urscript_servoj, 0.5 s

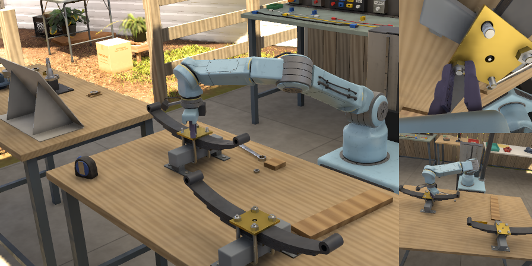R joints -6 59 -76 79 25 101 129, 572 -284 124, 0 0 -100, -73 -69 0, 16. Torso joints 474. Camera 1645 1115 824, -57 -73 -37, -77 64 -7
servoj([-0.1100, 1.0230, -1.3211, 1.3738, 0.4382, 1.7611, 2.2514])
rq_move(199)
set_torso([0.474])

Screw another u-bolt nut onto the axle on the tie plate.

servoj([-0.1196, 1.0509, -1.3680, 1.3772, 0.4572, 1.8036, 2.3942])
rq_move(233)
